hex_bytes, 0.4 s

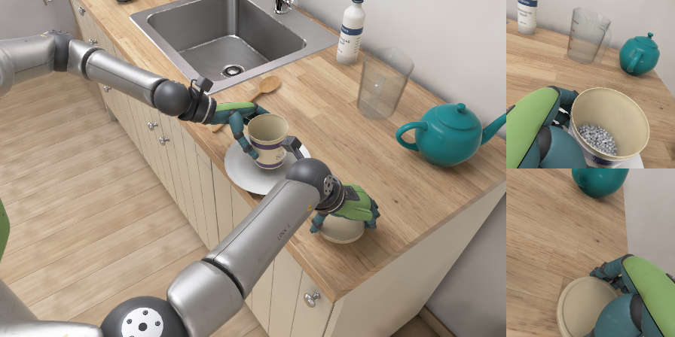R 173 687 482, -4 100 6, 93 1 36, 90, tips 16 -4 125, 21 102 125, 3 98 125, -13 96 122, -27 98 106. L 31 646 658, 62 59 -51, -64 0 -77, 70, tips 16 -5 124, 21 -90 125, 4 -90 125, -13 -84 122, -28 -85 109. Camera 1630, 0 74 67, 100 0 0

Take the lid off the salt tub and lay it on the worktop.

7F88028698008008003997F27F480180080080080080080080080080080080080079A7F58387E679F7DC6FA800800800800800800800800800800800800800800800
